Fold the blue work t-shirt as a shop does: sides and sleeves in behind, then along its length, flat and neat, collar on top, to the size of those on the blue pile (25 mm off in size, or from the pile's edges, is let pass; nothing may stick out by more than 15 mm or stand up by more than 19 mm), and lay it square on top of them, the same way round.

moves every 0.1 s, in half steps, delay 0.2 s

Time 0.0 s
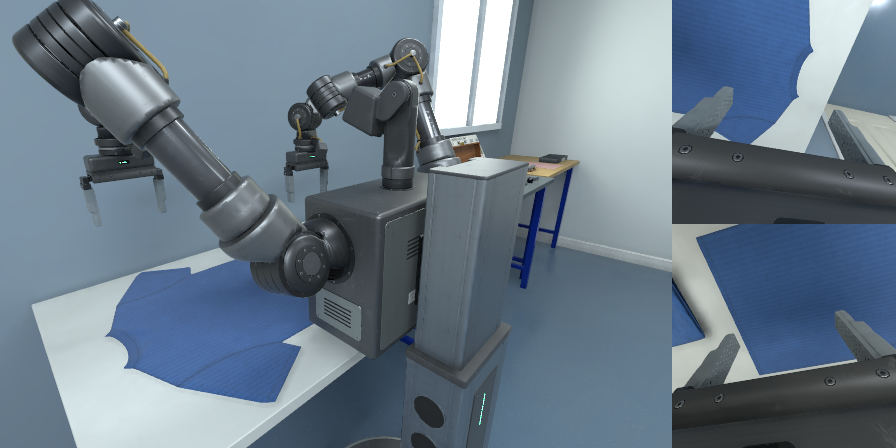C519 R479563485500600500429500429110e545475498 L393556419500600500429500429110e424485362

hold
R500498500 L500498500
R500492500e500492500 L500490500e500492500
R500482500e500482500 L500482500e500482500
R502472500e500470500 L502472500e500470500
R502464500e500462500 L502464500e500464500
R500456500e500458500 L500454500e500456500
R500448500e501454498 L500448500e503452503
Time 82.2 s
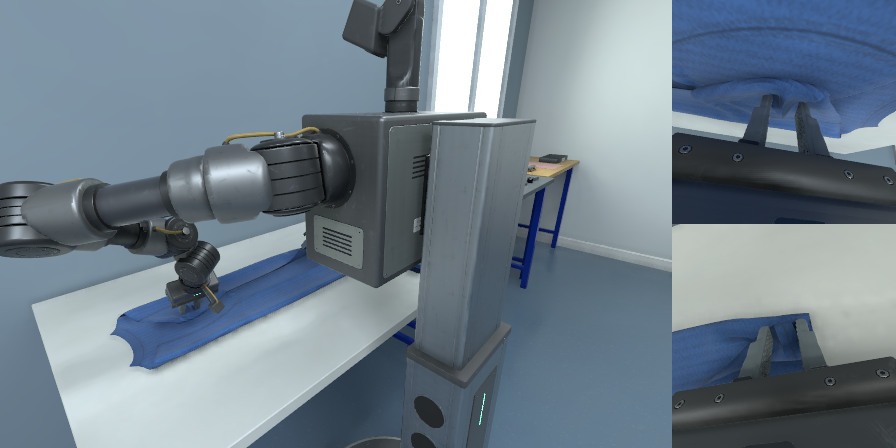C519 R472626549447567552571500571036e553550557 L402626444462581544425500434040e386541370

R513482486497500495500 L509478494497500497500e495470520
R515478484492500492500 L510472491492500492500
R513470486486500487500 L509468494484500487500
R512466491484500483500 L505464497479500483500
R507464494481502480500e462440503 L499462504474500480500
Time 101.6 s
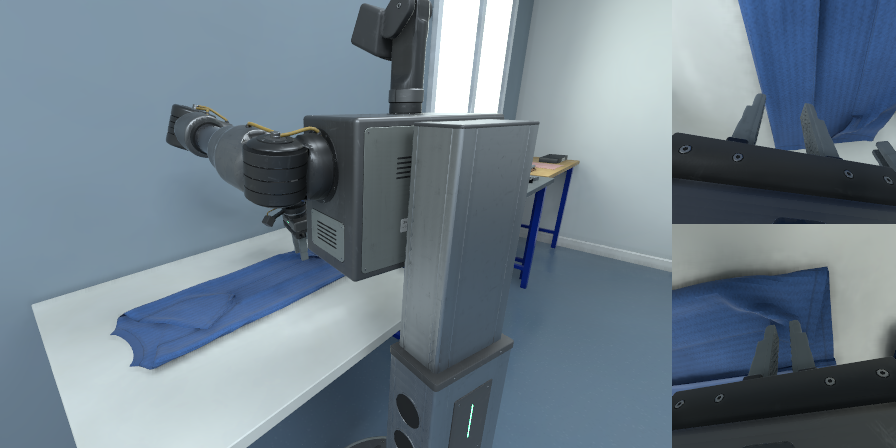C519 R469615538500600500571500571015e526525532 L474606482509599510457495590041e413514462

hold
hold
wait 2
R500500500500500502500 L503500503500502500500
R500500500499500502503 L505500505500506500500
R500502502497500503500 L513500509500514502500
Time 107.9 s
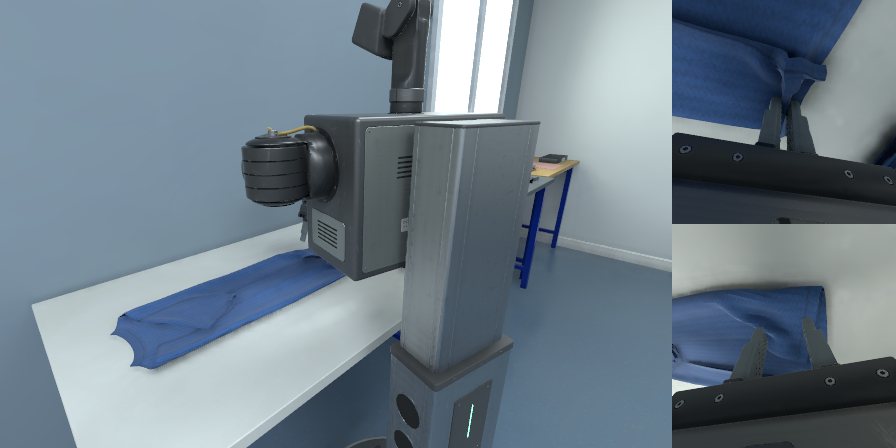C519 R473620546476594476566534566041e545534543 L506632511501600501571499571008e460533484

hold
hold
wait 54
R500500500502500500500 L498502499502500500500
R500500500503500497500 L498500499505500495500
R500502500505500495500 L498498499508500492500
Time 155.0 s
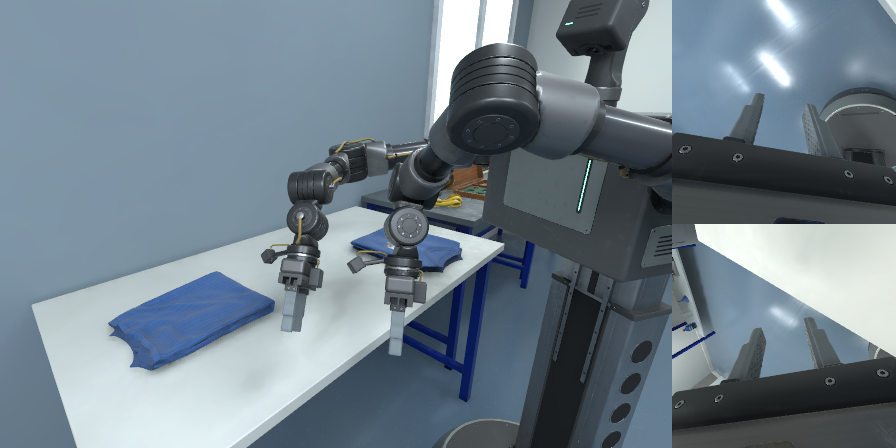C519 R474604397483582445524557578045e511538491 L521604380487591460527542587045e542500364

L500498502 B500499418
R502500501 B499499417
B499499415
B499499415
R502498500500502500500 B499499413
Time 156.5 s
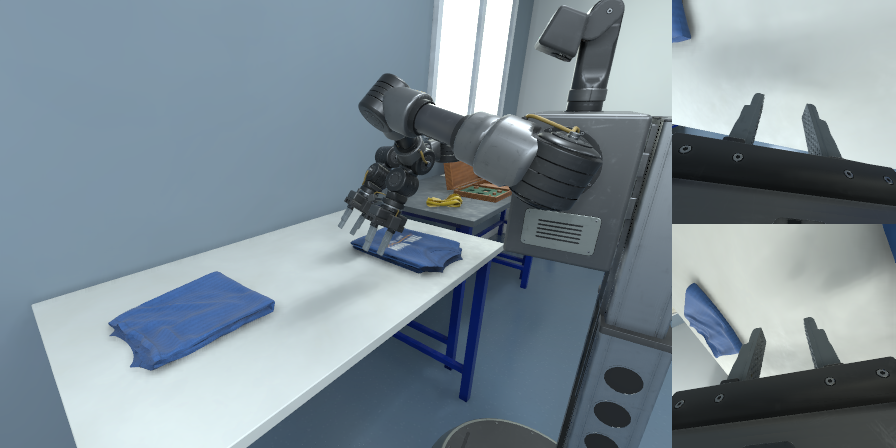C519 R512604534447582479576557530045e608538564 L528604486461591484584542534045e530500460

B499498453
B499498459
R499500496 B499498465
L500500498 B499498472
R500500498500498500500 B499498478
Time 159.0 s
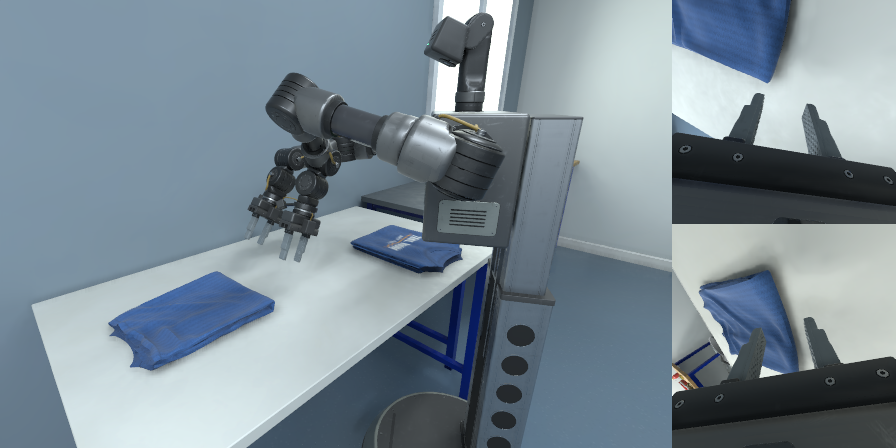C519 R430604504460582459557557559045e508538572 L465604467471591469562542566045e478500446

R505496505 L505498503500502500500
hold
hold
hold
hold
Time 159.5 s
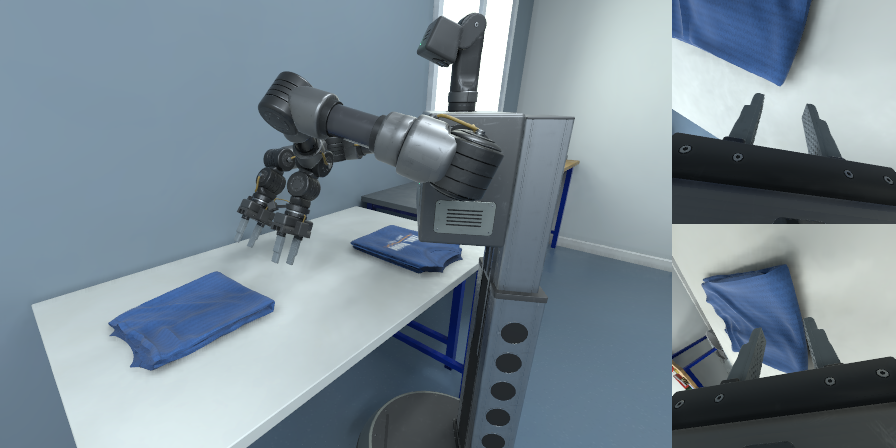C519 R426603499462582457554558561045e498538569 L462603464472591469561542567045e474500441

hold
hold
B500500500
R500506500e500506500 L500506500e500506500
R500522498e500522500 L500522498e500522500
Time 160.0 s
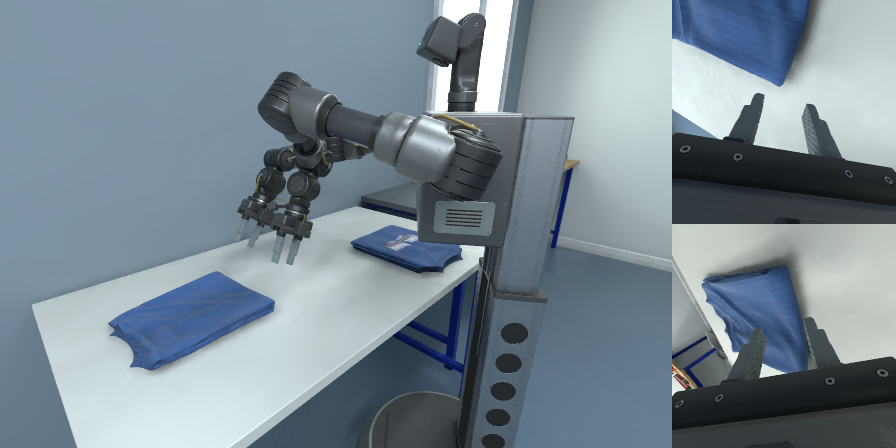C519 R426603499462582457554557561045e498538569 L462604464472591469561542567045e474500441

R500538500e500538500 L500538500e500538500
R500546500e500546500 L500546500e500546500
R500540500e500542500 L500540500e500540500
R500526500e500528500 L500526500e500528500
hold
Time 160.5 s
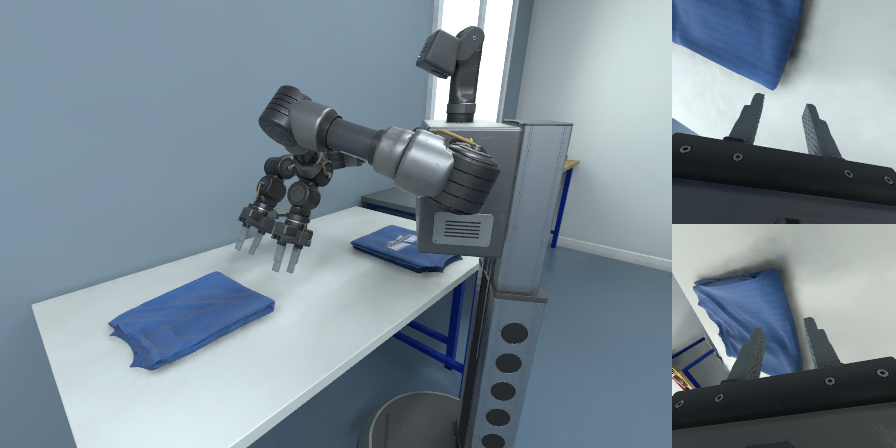C519 R426612499462582457555557561045e498546569 L462612464472591469561542567045e474509441

hold
L502500500
hold
hold
R497502497 L498502499498500500500
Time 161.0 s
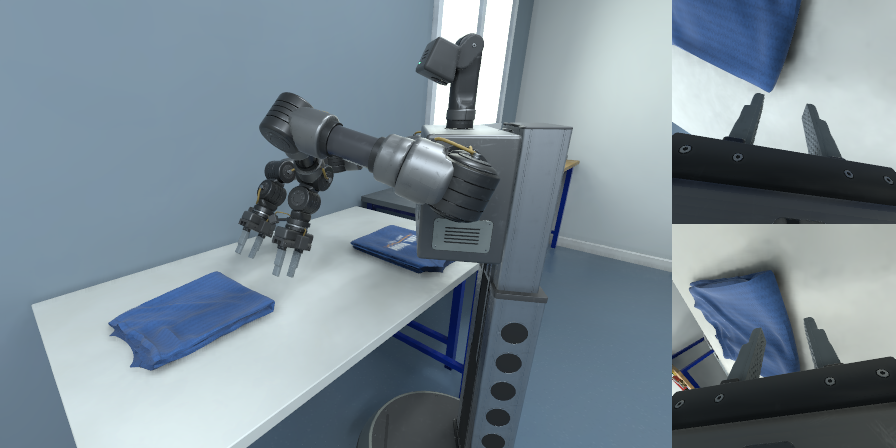C519 R426613499462582457554557561045e498548569 L462614464472591469561542567045e474510441

R492504494502500500504 L496502499499502502500
R485506489503502497500 L493504498497502505500
R480508486503504497508 L489506497493502506500
R475512483505504495500 L484512494492502508500
R473516482505504495504 L484516494490504509503
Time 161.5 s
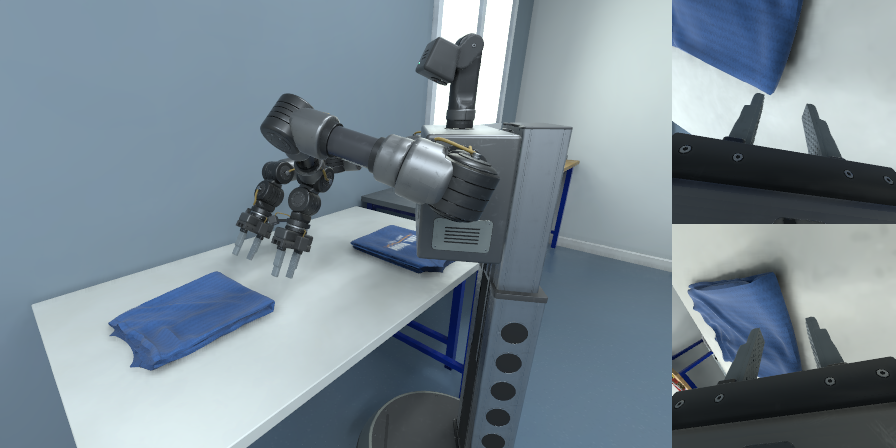C519 R424614498462583458556556561053e497548566 L461614463470589467560545566045e474511442

R471518483507504494500 L484518492490504511500
R475522482507504494503 L484520492490504511500
R479524483507504496500 L484522492490504511500
R482526484505504497500 L484524492490504509500
R484526487503504497500 L483524490492504508500
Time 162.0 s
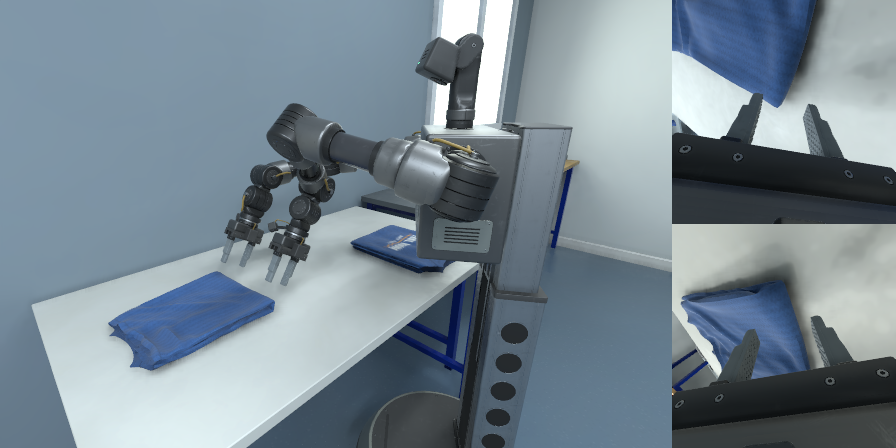C519 R417619493465587464560550562060e492547554 L456619462462584461558555560048e476516448

R485528489503504497500 L485526489493502506500
R489526490 L487526489
R491524490502500500503 L489526490499500502500
R494518493 L494520493
R497514497 L497514497
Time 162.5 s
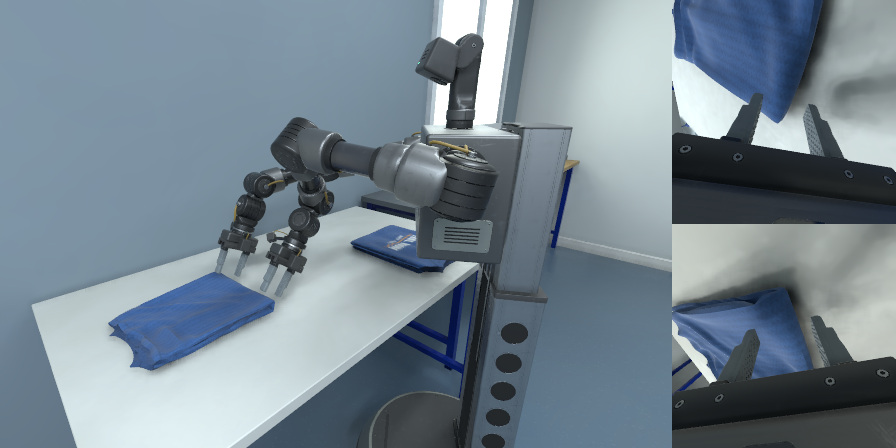C519 R413626490467588467563547562060e489550541 L452626459457579457556561556048e477524452

L498506499
hold
L500500500
hold
hold
R500500500
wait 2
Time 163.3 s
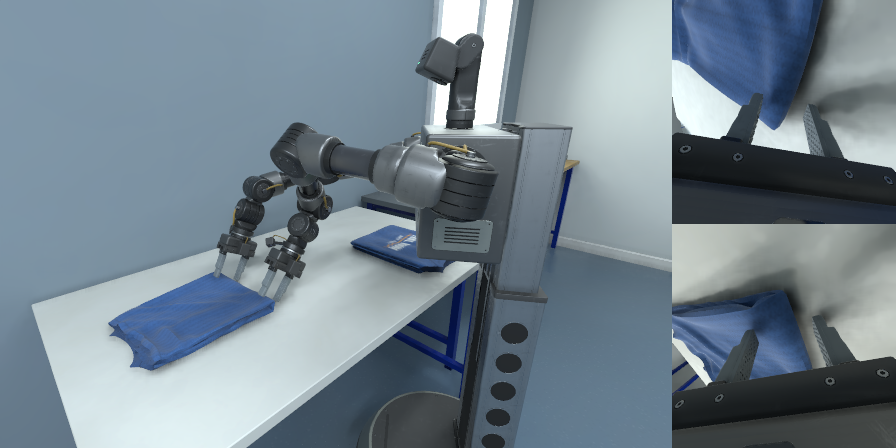C519 R413628490467588467563547562063e489551540 L452628458456579457556561556048e477526452

R494504493 L495504495
R489506488500500500494 L489506490500500500496
R489506488 L489508488
R491508488498500500488 L491508490500500500491
R495508495 L494506493
R498506500500500500490 L498506499500500500494
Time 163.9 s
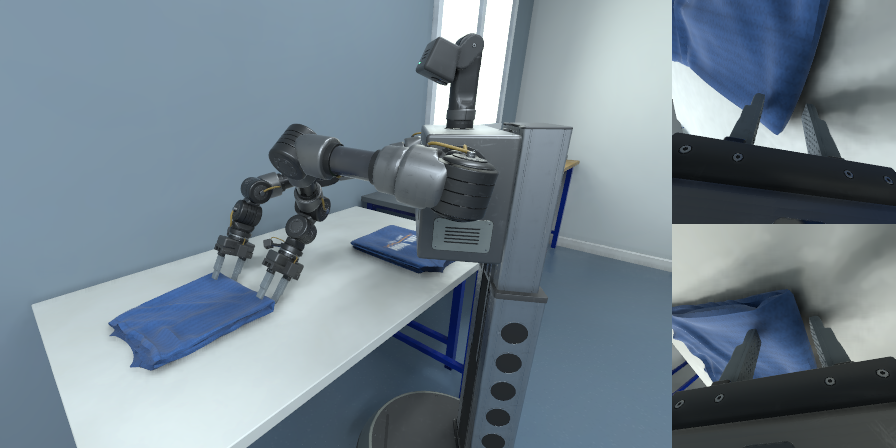C519 R411629488467588467563547562051e489552535 L450629457456579457556562555039e476527451

R498508500500500500490 L497508497
R498504499500500500495 L497506497500500500494
R500506498 L497506497
R500506500500500502492 L497504497500500500495
L495506497e494510491
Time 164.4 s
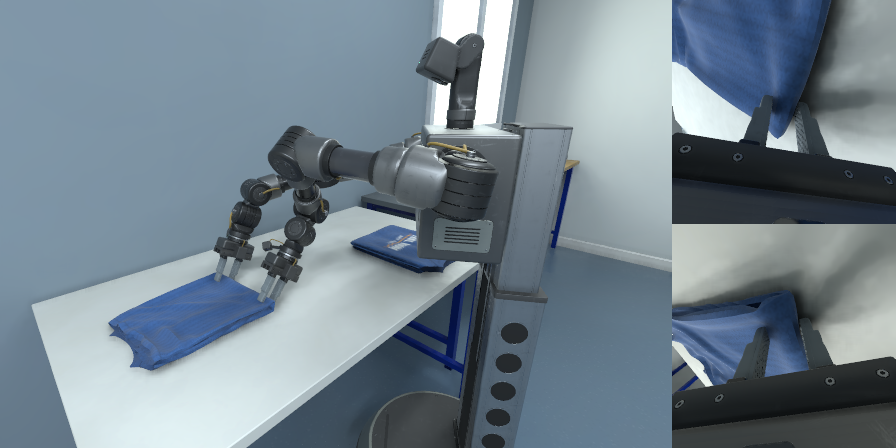C519 R411630488467589467563547562036e489552534 L449630456456579457556561555027e475528450

R500504502500500500494 L495504497500500500495e494508491
R501506504 L498506499
R503504503500500500492 L498504499500500500495
R503504505 L500504500
R503502505500500500492 L500502502500500500494
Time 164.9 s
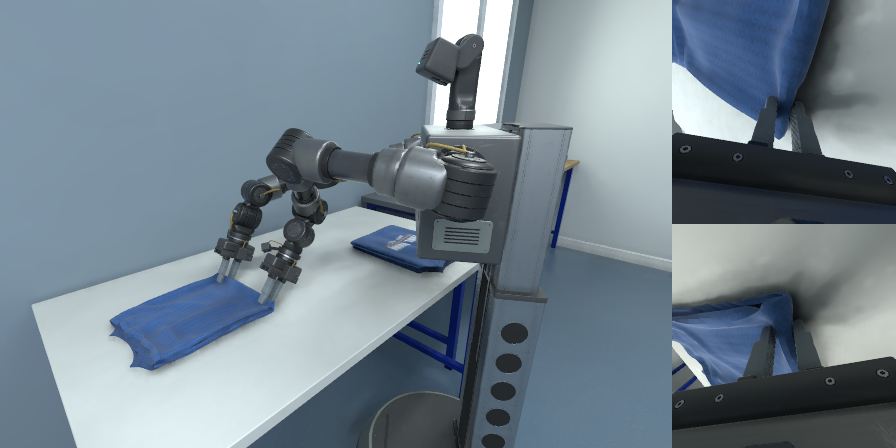C519 R411631488467588467563547562015e489553535 L449631455456579457556561555014e475529449

R503502505500500500492
R503502505 L502502501
hold
hold
L500502502
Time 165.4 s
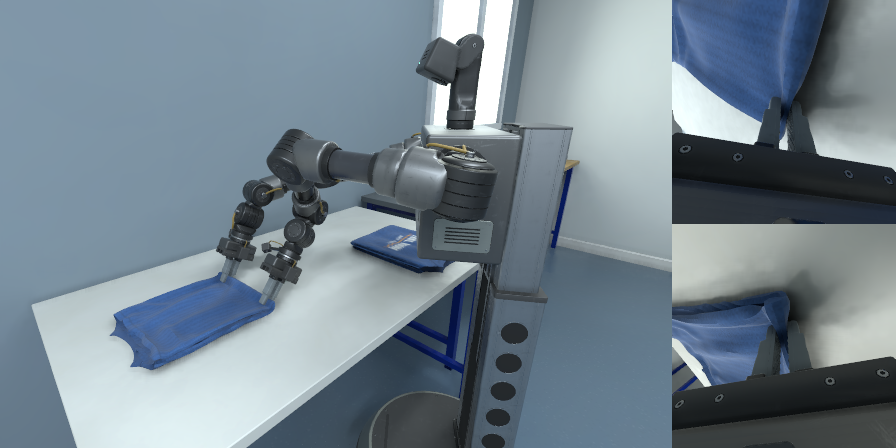C519 R412631489466588467562547562010e489553538 L449631456456579456556562555010e475529449

R502502501500500498495 L500502502500500500495
L500502502500500500495
L500502502500500500495
hold
L502502501501502498500
hold
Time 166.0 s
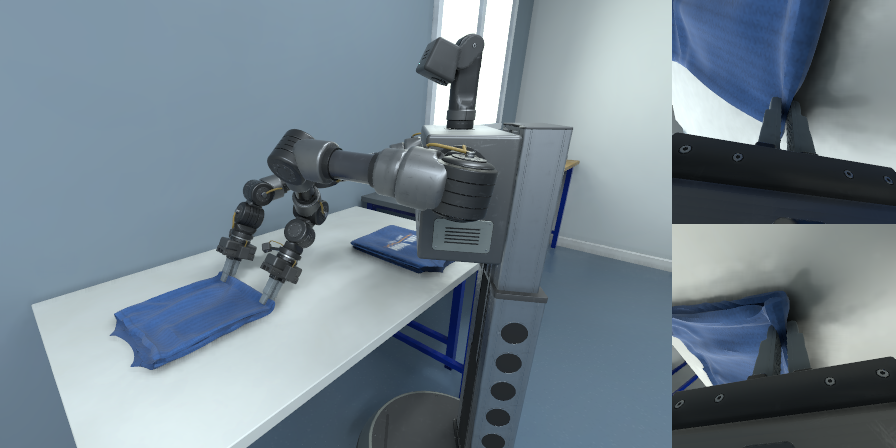C519 R412631489466588466562548562009e489553538 L449631456456578456555562555008e475529450

hold
L500504502
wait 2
R500498500 L500498500501500498500
R500490500 L500492500503500497500
R500480500503500497500 L500482500505500495500
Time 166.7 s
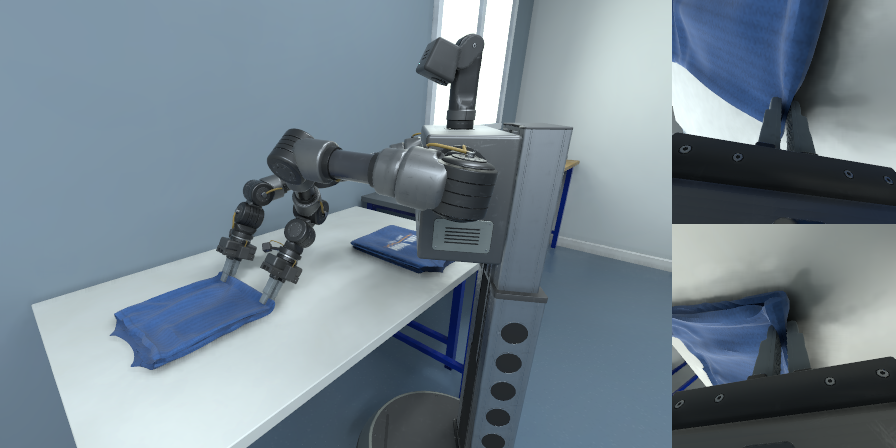C519 R412631489466588466562548562009e489553538 L449631456456578457556562555008e475529449

R500468500 L500474500507500494500
R500454500 L500464500508500492500
R500448500501500498500 L500456500508500492500
R500444500503500497500 L500454498508500490500
R502446500503500497500 L501454498508500490500
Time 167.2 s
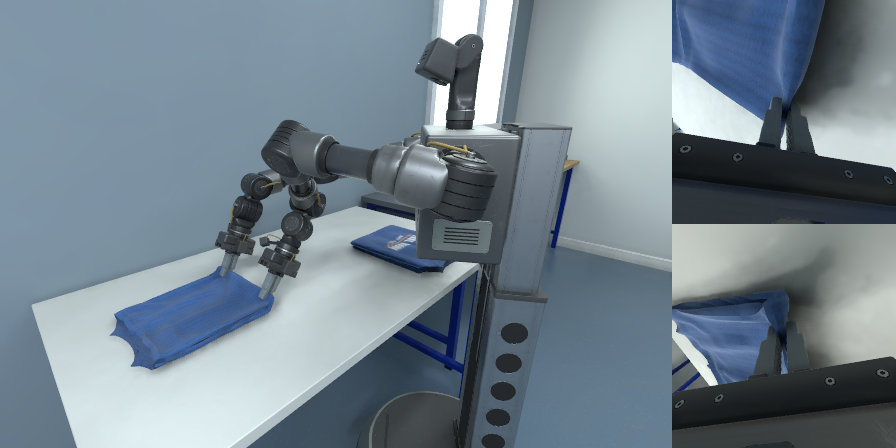C519 R412623489467589468563546563008e488547539 L449625456460583461559556558008e472520443

R504444499503502497500 L501454498510500489500
R506446500505504495500 L502454500508500492500
R509446502505504495500 L502454500508500492500
R511444501505506495500 L504454499508502490500
R515444502505506495500 L504454499508504490500
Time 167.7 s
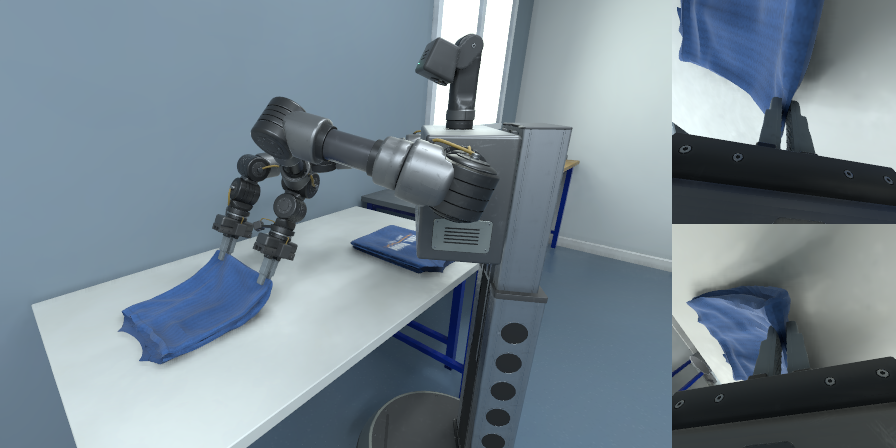C519 R413611489469591471565542563008e488540538 L449614455466588467563548561008e470511435

R517446502505506495500 L505454497508504490500e503456462
R519446503505504495500 L505454497508504492500
R521448503504504493500 L507452496508506492500
R523448502504506493500e505448497 L509454496508506490500
R523450500505506495500e505444495 L509454494508504490500
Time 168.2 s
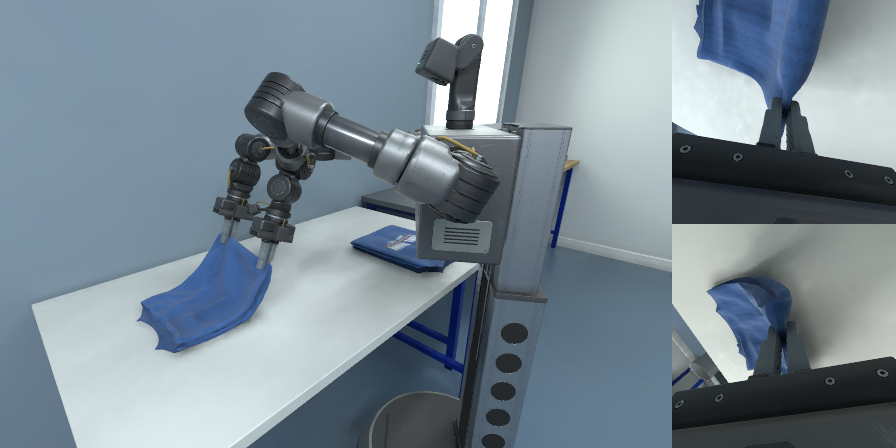C519 R416597489472593476570537561008e488530537 L450602455472592474568538563008e471501425

R523450502507506494500e510444498 L511454493508504490500
R525452502504506493500e509448494 L511454493508504490500
R528456503504508491500e511450493 L511456493508504490500
R528456505504510491500e511450493 L511456493508504492500
R532456504506512492500e513450495 L511456493508506490500
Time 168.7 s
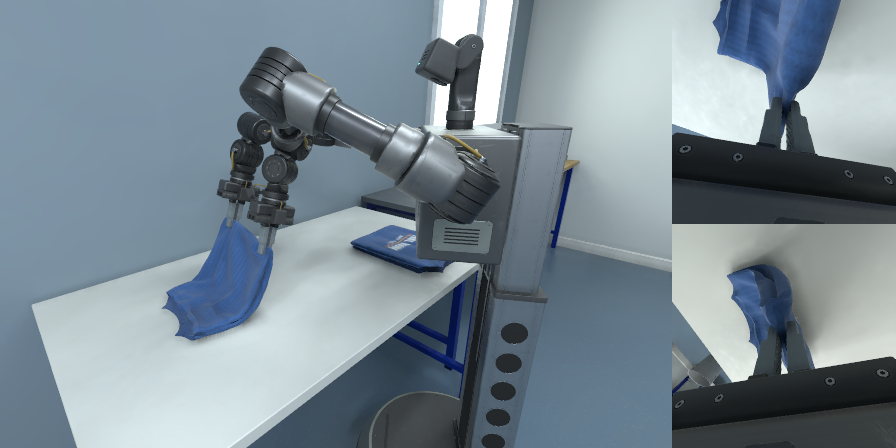C519 R423583490476595481575530558008e490515537 L452589453479596482574527562007e472490412

R534456506506512492500e516450496 L511454493506508490500
R536458505504512491500e518450500 L513456493506510490500
R539458507504512491500e518450500 L515456494504510493500
R541460508504510491500e521450501 L517456496504512493500
R543460508504510491500e523450500 L519456495504512491500
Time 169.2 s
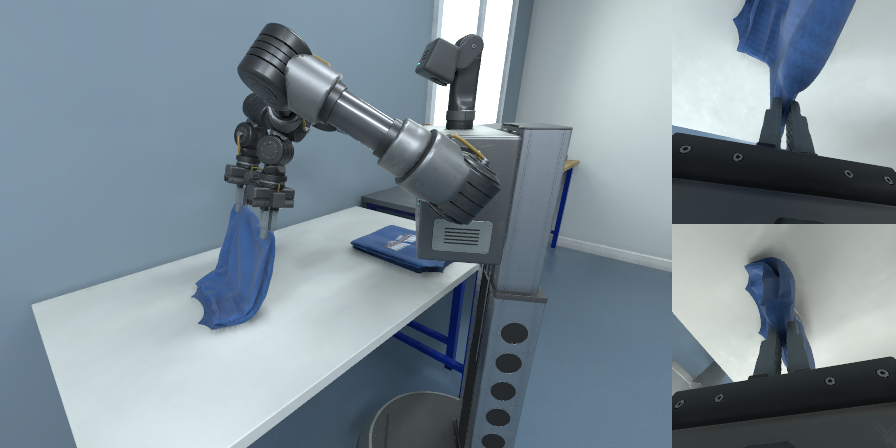C519 R431573491481597488583522551008e494502536 L455578452486598489580518558007e475484403

R545460507504512491500e523450500 L521456495504512491500
R545460505504512491500e524450498 L523456494504512491500
R547462507506512490500e526452498 L525458494504512493500
R547464507504512491500e528452497 L526458496504512493500
R547464507504512491500e528452497 L526458498504512491500
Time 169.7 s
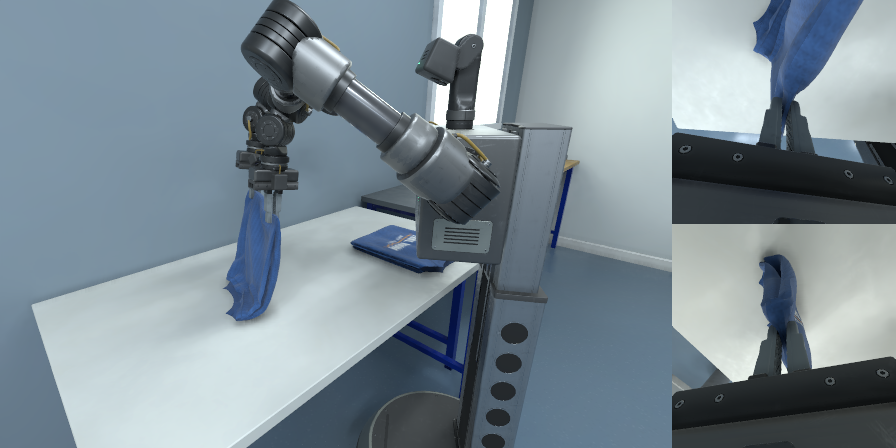C519 R442563493487599493589514544008e500489537 L460567450492599494586510550007e480478396

R547464507504510491500e530454497 L528458497504512491500
R545464507504510493500e530456495 L528458497504512491500
R545466505504512491500e532458494 L530460495504512491500
R547466505504512491500e533458494 L530460495504512491500
R547466505502510491500e534460496 L530462497504514493500
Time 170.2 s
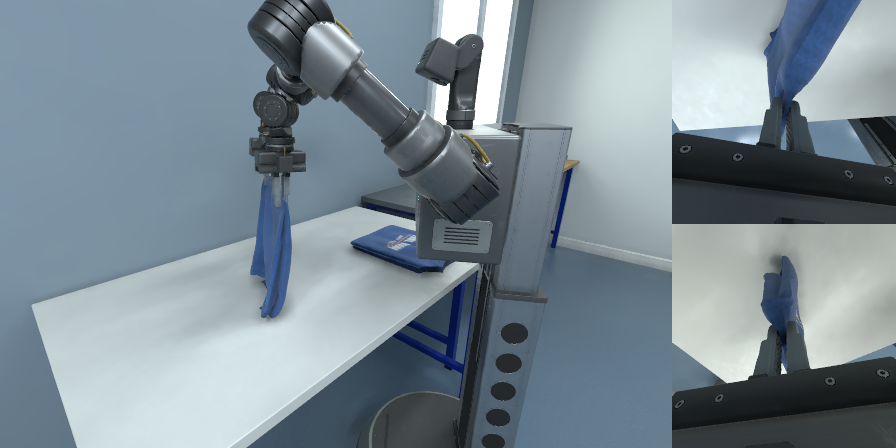C519 R453554495494600498593507535008e508478536 L467557450498600498591502541007e484472390

R547468505502510491500e532466502 L528462497504514493500
R547468505502510491500e526472504 L528462497502512493500
R547468505502512491500e528472503 L530462497502512491500
R546470503502512491500e532470502 L531464499500512492500
R548468502500510492500e532472504 L533464498500514494500
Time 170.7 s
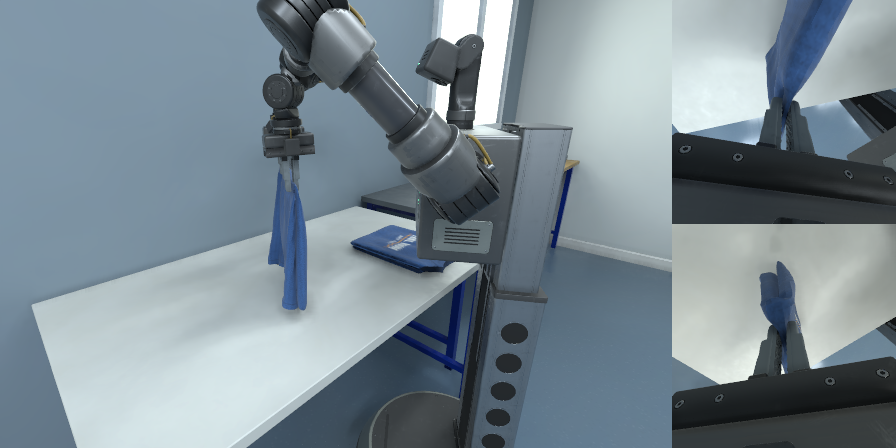C519 R465546496501600500597499526008e515469537 L474547448505600501595495530007e489468386

R549470504500510492500e529476507 L534464498500514494500
R551470506501510489500e530476505 L537466499500514494500
R550470504502512491500e533472502 L535466501500512494500
R550472502502512491500e532474506 L535468500502512491500
R550472502502512491500e529480509 L537466499502512491500
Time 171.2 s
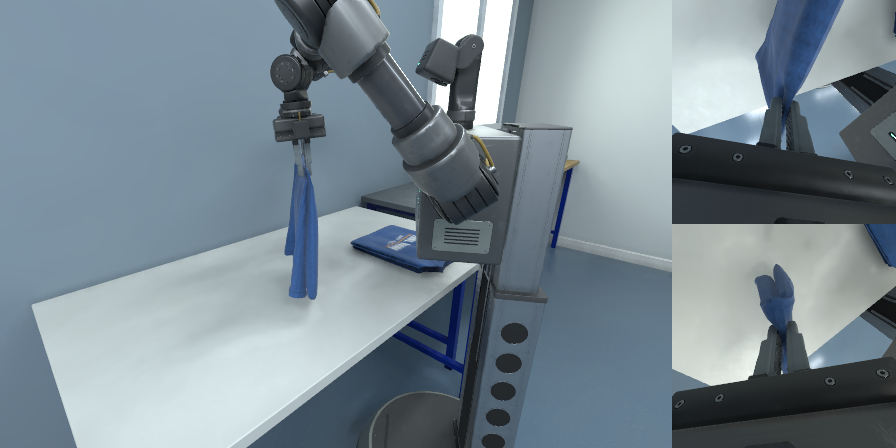C519 R477538497508600500598492517008e524462538 L483538448510599501598490519007e494464384

R552472501501510489500e525484510 L537466501500514494500
R552474503502510491500e526486512 L540468502500514494500
R553474505502510491500e532482513 L540468504500514494500
R552476503500510492500e537480509 L540470502500512494500
R546478501500510492500e531482509 L535474501500510494500
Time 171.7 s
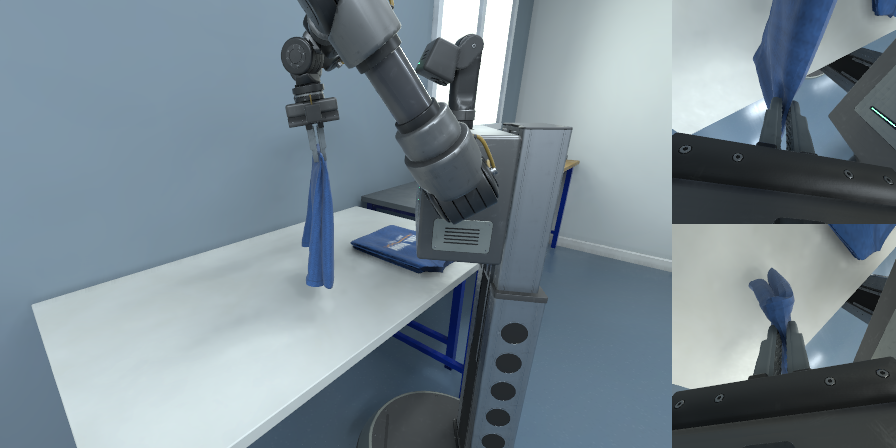C519 R490531498515599501599485507008e531458541 L492530448516599501598484508007e499460384

R539482501500508494500 L531478501500510494500
R529486501500506494500 L523484500501508496500
R519492501501504496500 L515490500
L506494500501502498500
R504498499
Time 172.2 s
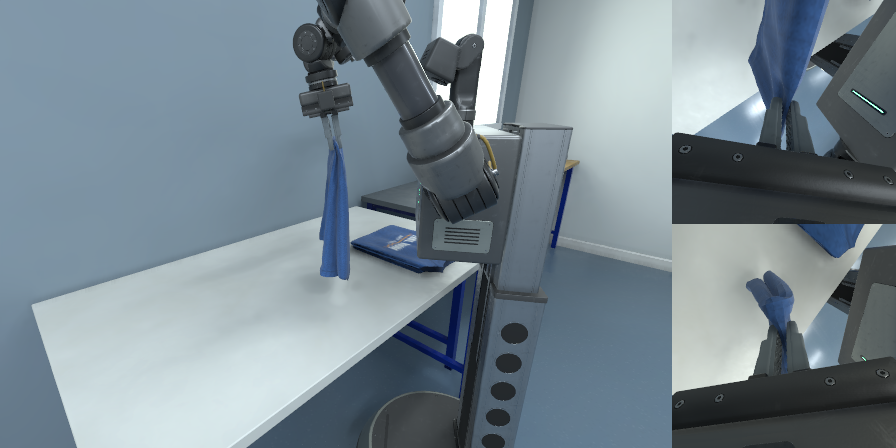C519 R500527498520598500598480500008e536455544 L500524449520598500598480500007e502458383

hold
hold
hold
hold
hold
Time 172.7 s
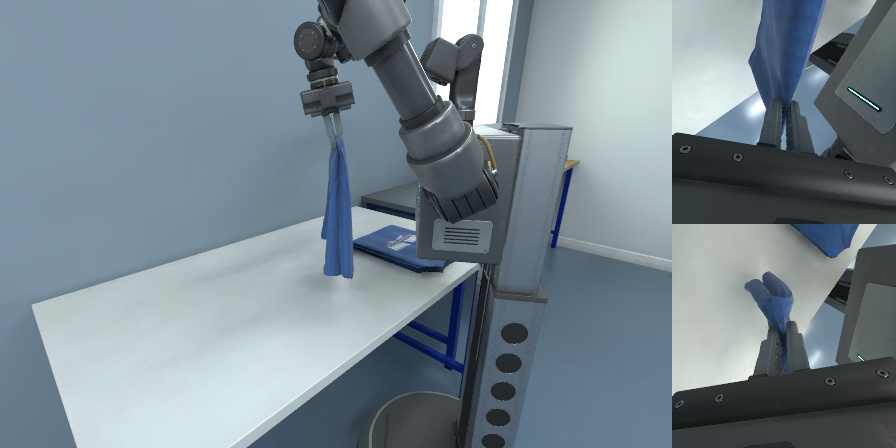C519 R501526498521598500598479500008e536455544 L500524449521598500598479499007e502458383

R500500500
hold
hold
hold
hold
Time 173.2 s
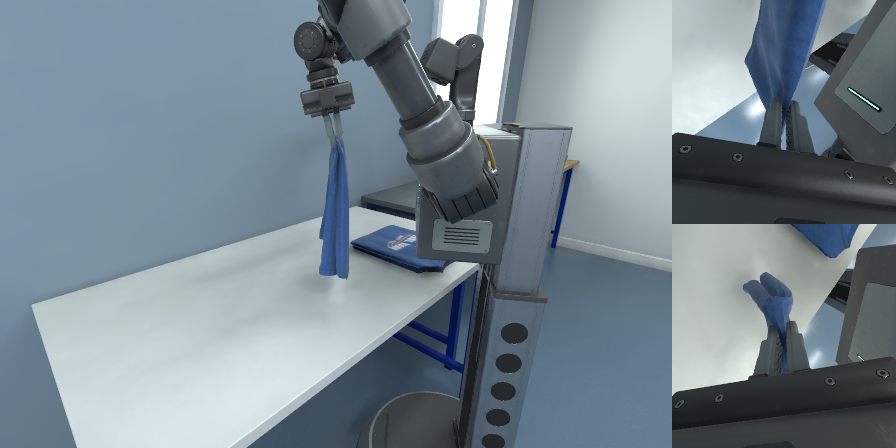C519 R501526498521598500598479500008e536455544 L500524449521598500598479499007e502458383

hold
hold
hold
hold
hold
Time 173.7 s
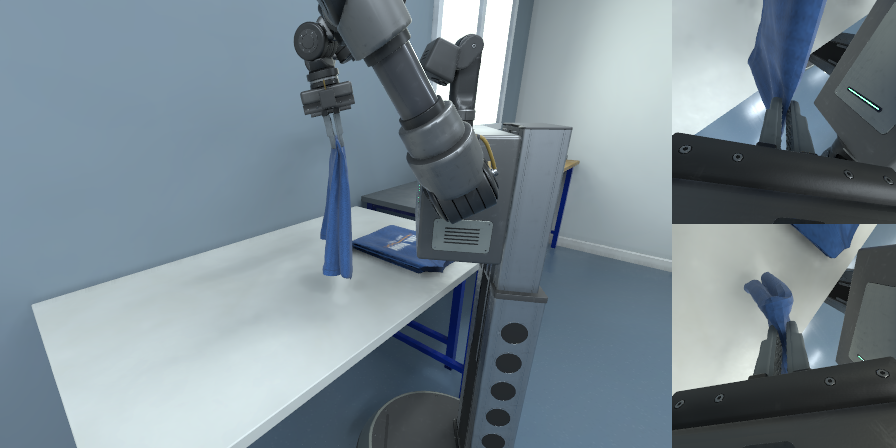C519 R501526498521598500598479500008e536455544 L500524449521598500598479499007e502458383

hold
hold
B494500500
B482500500
B467500499
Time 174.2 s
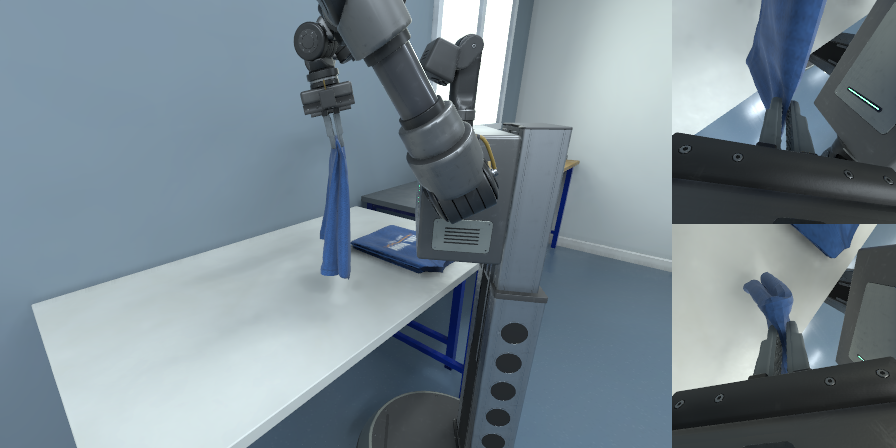C519 R501527498521598500598479500008e536455544 L500524449521598500598479499007e502458383

L514496499 B454500499
B445500499
B441500499
B441500498
B446500498
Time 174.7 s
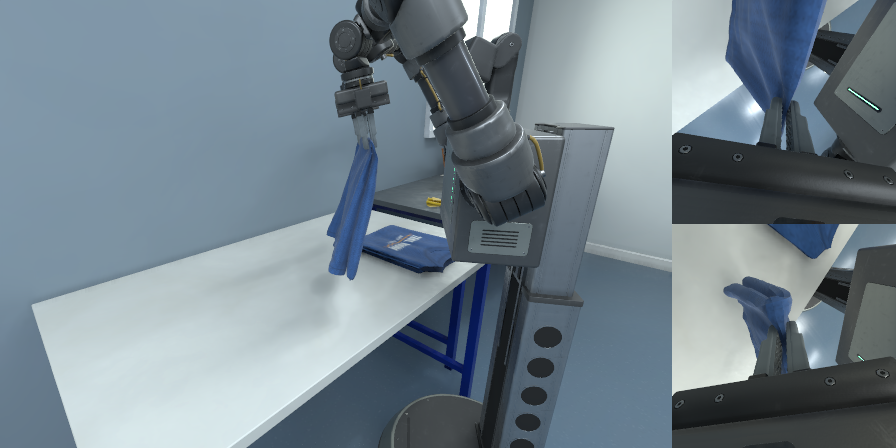C519 R526526493520598500598480499008e561455539 L526524444521598500598479499007e526458378

B455500499
B468500499
B483500500
B495500497
B500500488
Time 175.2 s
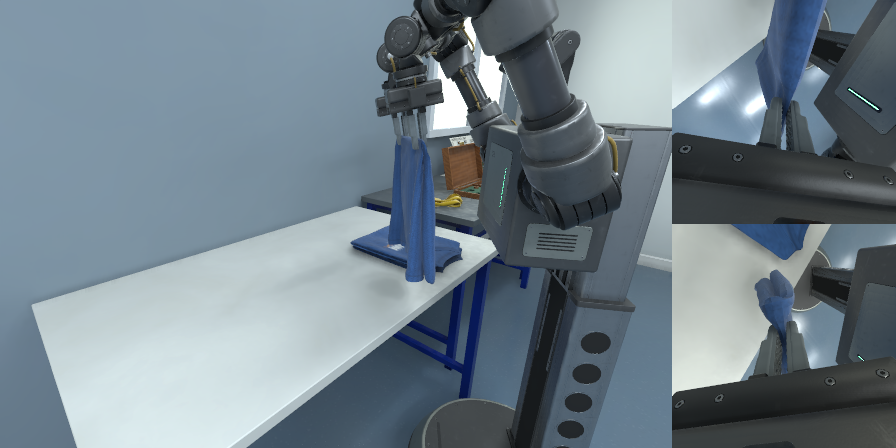C519 R547526489520598500598480499008e581455535 L546523439520598500598480499007e545458374

B501500475
B500500462
R509496504500502500500 B500500451
B500500442
L501500504 B500500435
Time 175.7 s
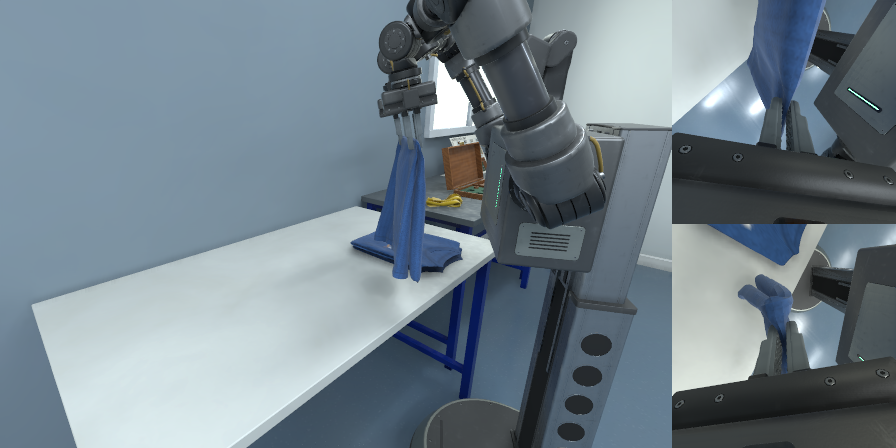C519 R549527496521598498597479491008e588455537 L544524447521598498597479490007e541458379

L497500503500502500500 B500500428
B500500423
R504500501 B500500421
B500500422
B500500425
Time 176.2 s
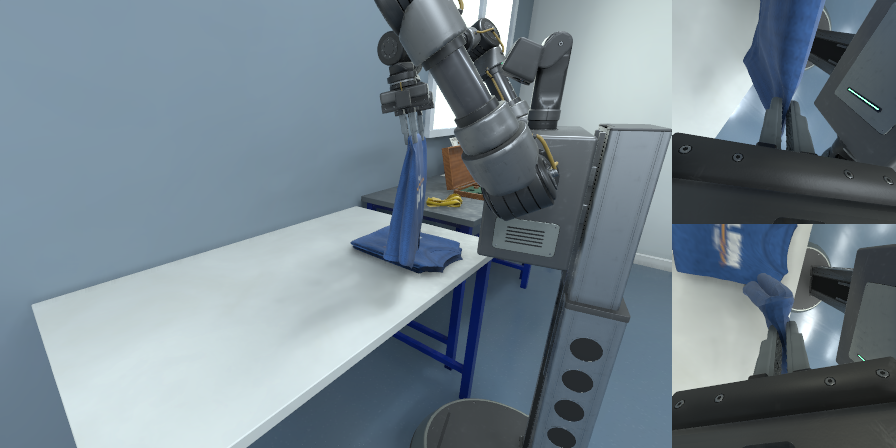C519 R567527517520598492590479463008e617455546 L548524471519598492590479462007e525458410

B500500428
B500500435
B500500442
B500500452
B500500464
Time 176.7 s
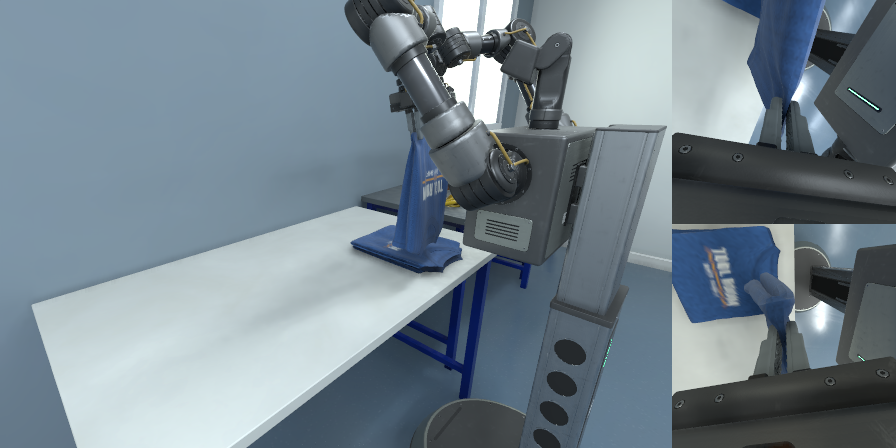C519 R585527530517598488579479443008e638455547 L556524490517598488579479443007e519458433

L499500496500500500500 B500500476
R495498497 B500500487
hold
L498500499
hold
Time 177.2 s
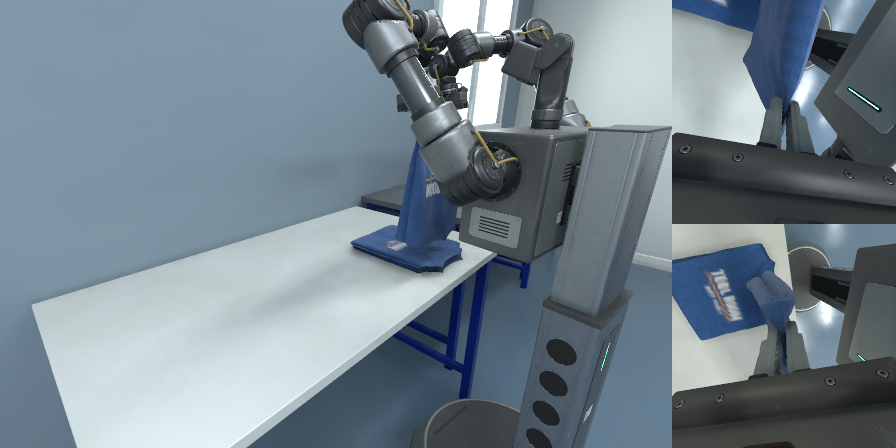C519 R593526534516598486573479435008e650455545 L561524497515598486573479435007e518458446

hold
hold
hold
hold
hold
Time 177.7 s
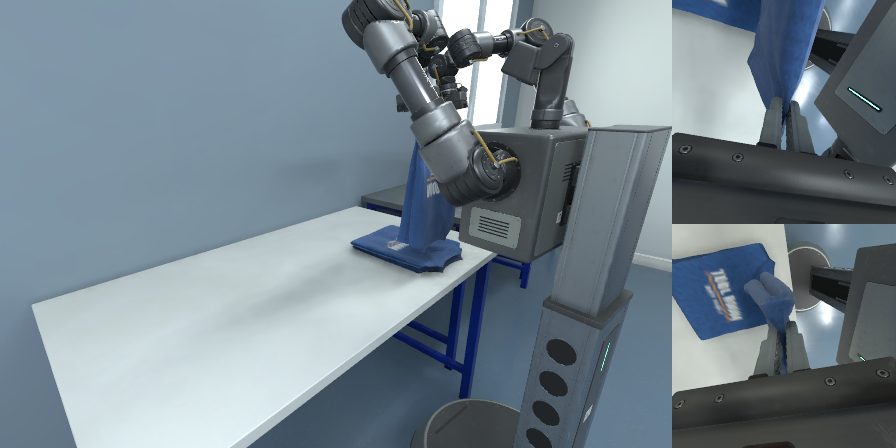C519 R593526534516598486573479435008e650455545 L560524497516598486573479435007e518458446

hold
hold
hold
hold
hold
